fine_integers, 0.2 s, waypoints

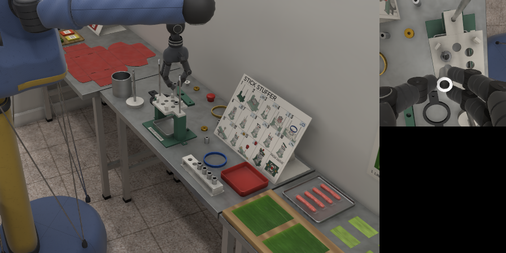R 613 -198 231, -1 0 -100, -100 9 1, 12, tips 0 -19 176, 15 16 178, -15 16 178. Base. Camera -200 -2009 1330, 36 75 -56, 90 -43 1
61285,-19775,23051,21137,-23157,-52,1247,0,-1892,17611,1517,1579,17771,-1517,1631,17815,0,0,0

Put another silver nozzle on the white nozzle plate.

60760,-19546,22904,21050,-23170,-167,0,0,-1205,17364,1517,1102,17590,-1517,1080,17618,4,1,-2
